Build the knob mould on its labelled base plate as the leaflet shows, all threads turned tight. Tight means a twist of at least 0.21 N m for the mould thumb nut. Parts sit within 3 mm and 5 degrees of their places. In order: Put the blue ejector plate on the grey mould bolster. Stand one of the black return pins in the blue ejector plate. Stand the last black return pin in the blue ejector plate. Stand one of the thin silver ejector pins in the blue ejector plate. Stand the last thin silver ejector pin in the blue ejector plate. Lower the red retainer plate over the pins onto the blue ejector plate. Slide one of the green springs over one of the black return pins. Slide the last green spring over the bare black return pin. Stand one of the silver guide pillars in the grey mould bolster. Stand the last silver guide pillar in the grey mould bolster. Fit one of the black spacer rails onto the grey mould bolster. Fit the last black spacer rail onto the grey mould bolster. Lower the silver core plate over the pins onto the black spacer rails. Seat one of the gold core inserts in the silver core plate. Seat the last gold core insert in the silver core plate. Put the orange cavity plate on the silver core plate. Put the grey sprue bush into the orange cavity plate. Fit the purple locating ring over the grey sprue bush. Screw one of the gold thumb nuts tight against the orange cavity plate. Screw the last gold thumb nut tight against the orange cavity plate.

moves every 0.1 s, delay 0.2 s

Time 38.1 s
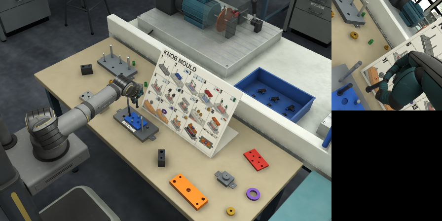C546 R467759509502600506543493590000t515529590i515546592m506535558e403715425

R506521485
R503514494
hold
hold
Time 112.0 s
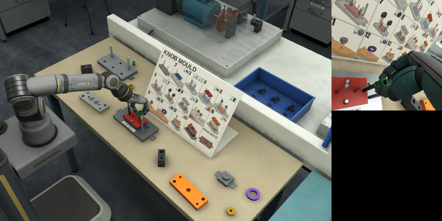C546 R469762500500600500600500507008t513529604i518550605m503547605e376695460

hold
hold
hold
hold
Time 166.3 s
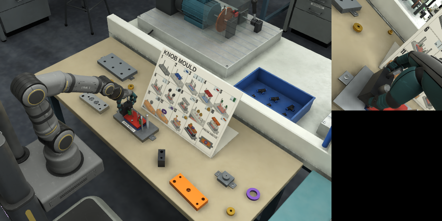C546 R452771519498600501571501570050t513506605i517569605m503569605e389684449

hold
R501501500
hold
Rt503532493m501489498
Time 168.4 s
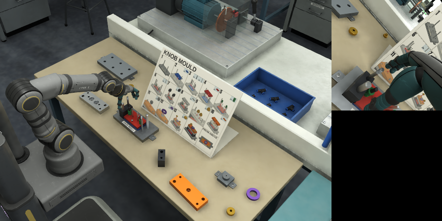C546 R457759511498600502565500576077t513495605i518584605m503583606e388686439

R537498444499480499500
R537501443499480499500e527503491
R537503443499479499500e532504493
R538505443499479499500e537508488
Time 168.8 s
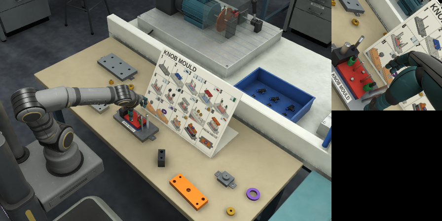C546 R469757492498600502544499590077t513495605i518584605m503583606e395688434

R537509443499480499500e540516479
R536516444499481499500
R533523447499483499500
R526530460498487499500
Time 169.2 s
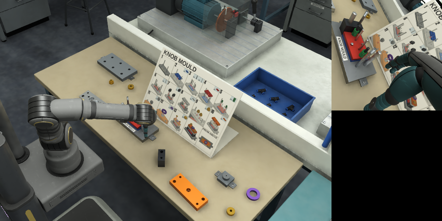C546 R481758474499600502522499598077t513495605i518584605m503584606e406691429

R517531474498491499500
R509525487
R504515495
hold
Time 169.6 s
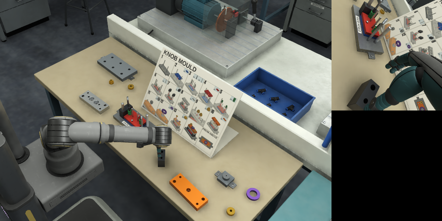C546 R491769458500600501503499600076t513495605i518584605m503584606e420703418

R500502501
hold
hold
hold
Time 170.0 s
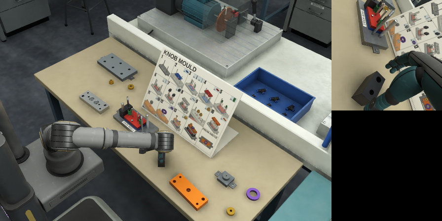C546 R492772457500600500502500600076t513495605i518584605m503584606e420703418

R500507501t500504500i500495500m500496500
R500514501
R500519501m500496500
R500517501t500503500i500496500m500496500
R500511501t500503500i500496500m500496500
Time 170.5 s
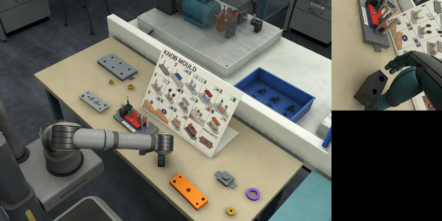C546 R492776457500600500502500600068t513499605i518579605m503580606e421705417

R500505501t500503500i500496500m500495500
Rt500503500i500496500m500495500
Rt500503500i500496500m500495500
Ri500496500m500495500
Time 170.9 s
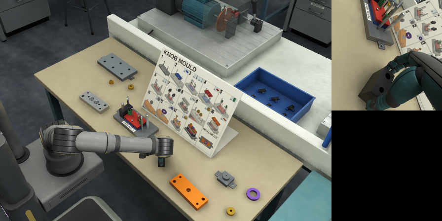C546 R492779457500600500502500600060t513502605i518574605m503575606e422706416

Rt499503500i500496500m500495500
Ri500495500m500495500
Rt500503500m500499500
Rt500504500m500498499
Rt501516499i500491499m500495498
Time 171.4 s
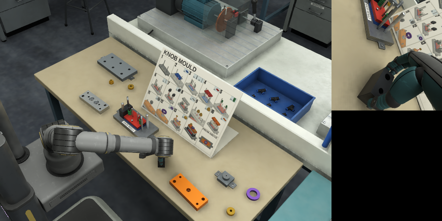C546 R492779457500600500502500600052t513505605i518569605m503569605e422706416

Rt502528497i500484498m500490498
Rt502530495i500481497m500490498
Rt502531494i499480496m500488498
R500499501i499480496
R498492504500502501500e496493506
R496483510500505500500e491486510
R492473520500511500500e481476517
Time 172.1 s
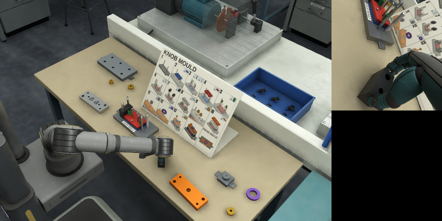C546 R492779457500600500503500600050t513506605i517569605m503569605e422706416

R488466529500516500500
R484463536500520500500
R483463539500522500500
R483465539500522500500
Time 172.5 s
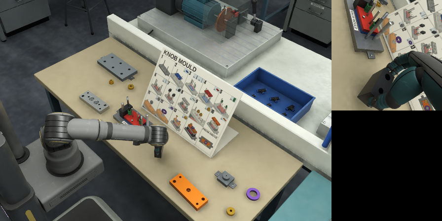C546 R487767466500600500520500598050t513506605i517568605m503569605e413695425

R483467539501522500500
R483469539501521501500
R483470539501521501500
R483472539500521500500
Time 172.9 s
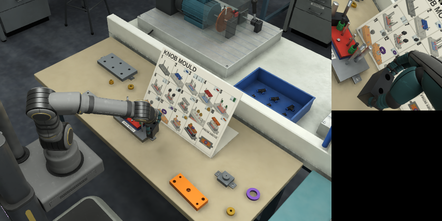C546 R481755480501600500547500588050t513506605i517568605m503569605e398687438

R484475537500520500500t500530494
R487485531500516500500
R491496523501512500500
R495504513
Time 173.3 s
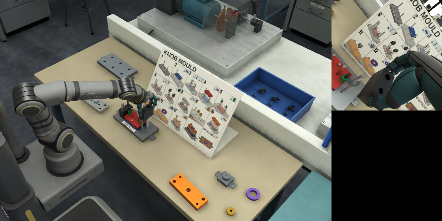C546 R475746493500600499567500574050t513506605i517568605m503569605e390686440

R498506505
hold
R501502500
hold
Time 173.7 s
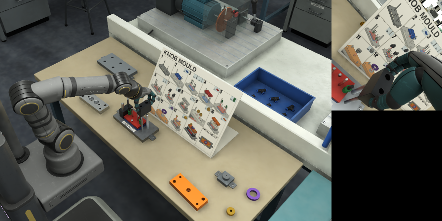C546 R474748497501600500572500570050t512506604i517568605m503569605e389686441

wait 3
R500500500500501500500
R500501500
R500503501501501500500
R500505501
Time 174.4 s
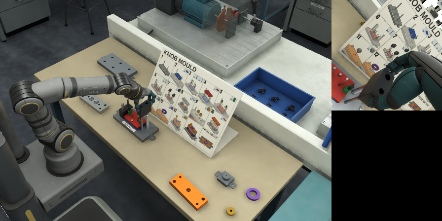C546 R474749497501600500572500570050t512506604i517568605m503569605e389686441

R500506501
R501507500
R501506500
R501506500
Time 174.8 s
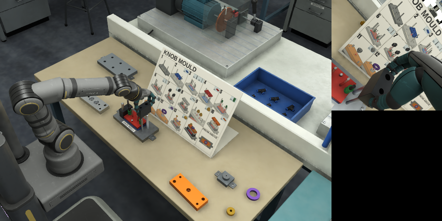C546 R474750497501600501572499569050t512506604i517568605m503569605e389686441

R500506500t503531495m501488498
R500507500
R501506500
R501506500
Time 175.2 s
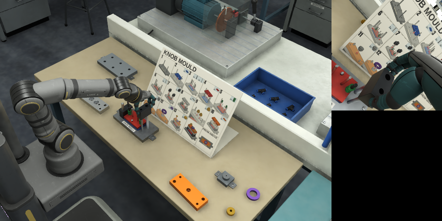C546 R474753497501600501572499569050t512506605i517568605m503569605e390686441

hold
R501499500
hold
hold
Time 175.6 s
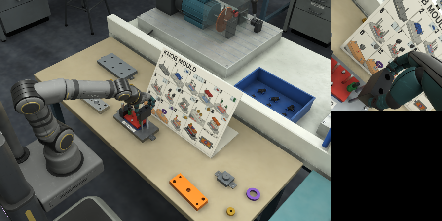C546 R474755497501600501572499569050t513506605i517568605m503568606e390686442

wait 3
R501500501
R501501501
R500501500
hold
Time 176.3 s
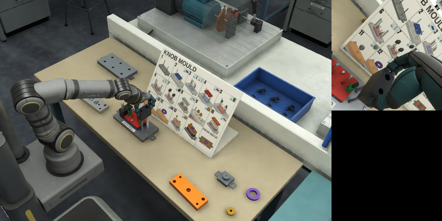C546 R474754497501600501572499569050t513506605i517568605m503568606e390686442

R500499499
R501499499
R502499499
R502500500
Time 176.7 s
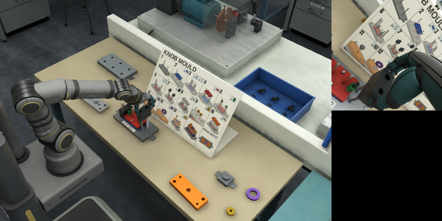C546 R474754496501600501572499569050t513506605i517568605m503568606e390686441

hold
hold
R500499501
hold
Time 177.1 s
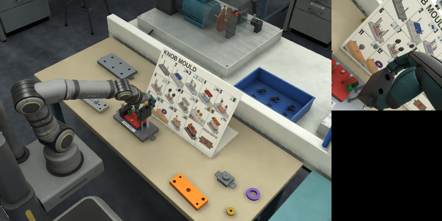C546 R474754496501600501572499569050t513506605i517568605m503568606e390686442

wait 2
R501500500
R501501500499500500500
R501501501498499500500
R500502501
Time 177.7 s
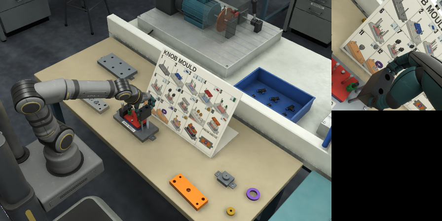C546 R474754496501600501572499569050t513506605i517568605m503568606e390686442

R500502501499500500500
hold
R501500500
hold
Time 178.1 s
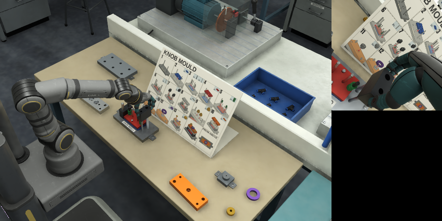C546 R474755497501600499572500570050t513506605i517568605m503568606e390685442

hold
R500504500
R500510500
R500522500
R501531500
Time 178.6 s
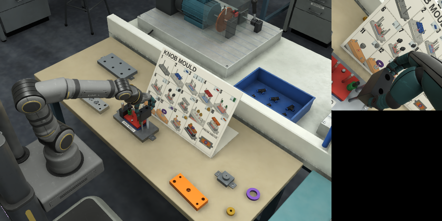C546 R474756497501600499572500569050t513506605i517568605m503568606e391685443

R501538500
R501538500
R501530500
R501518500
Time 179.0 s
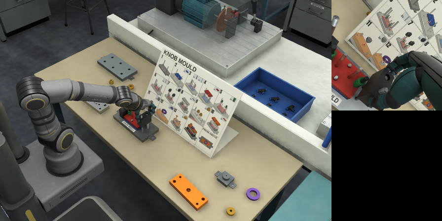C546 R474768497501600499572500569050t513506605i517568605m503568606e396685446

R501508500
R500504500
hold
hold
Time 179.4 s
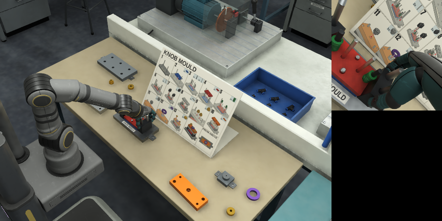C546 R474774497501600499572500569050t513506605i517568605m503568606e398684448

hold
Rt500516499i500490499m500494499
R501499500t500499500i500499500m500499500
R501498500i500501500m500501500
Rt500499500i500502500m500502500
R501498500t500499500i500502500m500502500
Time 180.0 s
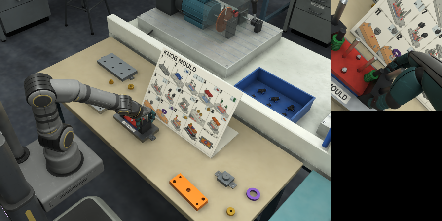C546 R474774497501600499572500569053t513503605i517569605m503569606e398684448

R501497500t500498500i500503500m500503500
R501490500t500493500i500509500m500509500
R501483500t499488499i500513500m500513500
R500475500t499491499
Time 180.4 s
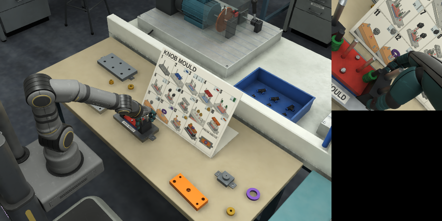C546 R474773497501600499572500569060t513500605i517573605m503573606e397684447

R498471502t500498500
R490478509
R480489518500499500500
R468498530
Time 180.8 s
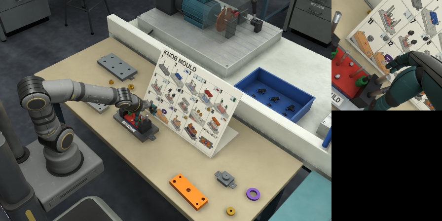C546 R473764497501600499572500569078t513493604i517584605m503584606e392685444

R461503538t500501500
R459504544500498501500
R459506547
R459507548501498501500
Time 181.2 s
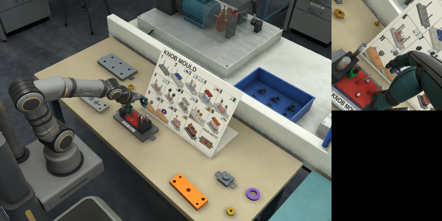C546 R462764508501600499571500570077t513495605i517584605m503584606e388685444

R458507547
R456508545501498501500
R454509542
R450511537501498501500
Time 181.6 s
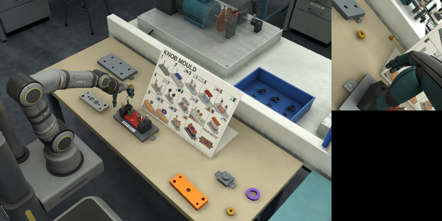C546 R444766527501600499570500572076t513495605i517584605m503584606e386685450

R447512530
R446513519
R448514511501499501500
R457516507
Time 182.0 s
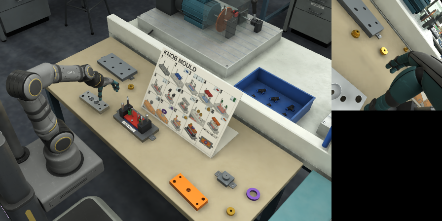C546 R426771538501600499569500573077t513495605i517584605m503584606e383685455

R467518506
R482516505500499501500
R493511502
R500506501
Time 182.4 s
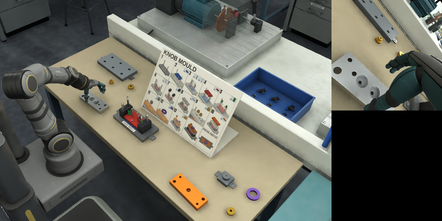C546 R412777540501600500568500573077t513495605i517584605m503584606e380685457

hold
hold
hold
R501507500t500503500i500497500m500498499
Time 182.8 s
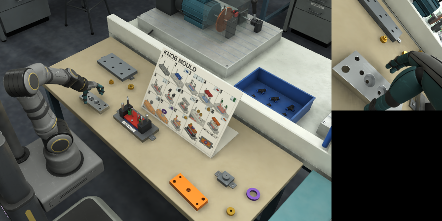C546 R412778541500600500567500574077t513495605i517584605m503584606e381685458

R501514500t500505500i500495500m500496499
R502518500i500495500m500496500
R501516500t500504500i500495500m500495500
R501510499t500504500i500495500m500495500e504500508
Rt500505500i500495500m500495500
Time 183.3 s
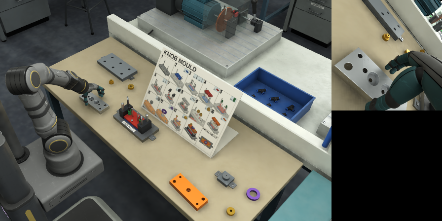C546 R412783541500600500567500574068t513499605i517579605m503580605e382685462

Ri500495500m500495500
Rt500504500i500495500m500495500
Rt500504500i500495500m500495500
Rt500504500i501500500m500495500
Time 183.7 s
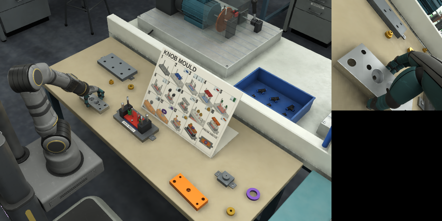C546 R412785540500600500567500574058t513504605i517574605m503575605e382685463

Rt499500500i500499500m501500500
Rt500512500i500492500m500497500
Rt501525496i499483498m500492498
Rt503535492i499477496m500488498
Rm500488498
R501498500t503535491i500476495m500486497
R503487500
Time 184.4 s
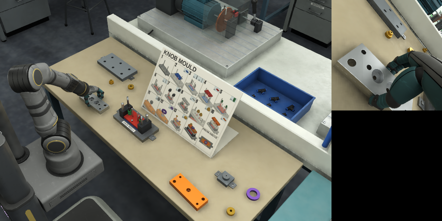C546 R412785540500600500567500574050t513508605i517571605m503571605e382685463

R505474498
R512458493500501500500
R520449487
R528447481
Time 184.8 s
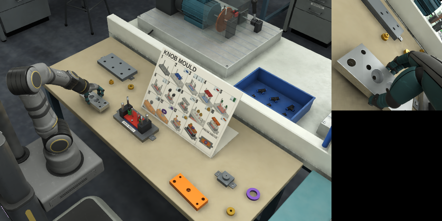C546 R413780540500600500568500574050t513508605i518570605m503571605e382685460

R535450477
R541456474500501500500
R545461472500502500500
R548467469
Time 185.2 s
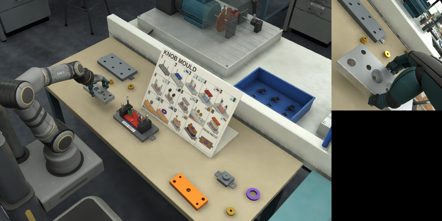C546 R425760532500600500568500573050t513508605i518570605m503571605e380687443

R550471467499502500500
R552476466499502499500
R554481466499503499500
R554490466500503499500
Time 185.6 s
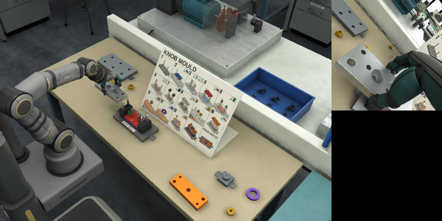C546 R439750522499600500569500572050t513508605i518570605m503571605e380688438

R552499467
R540511474499502499500
R526518483
R513518492
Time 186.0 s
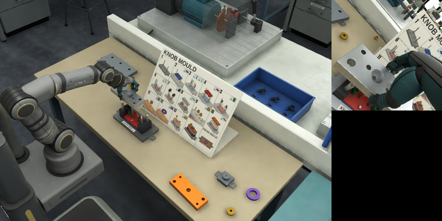C546 R458747510499600501571500570050t513508605i518570605m503571605e384687438

R506513496
hold
R501501500
hold
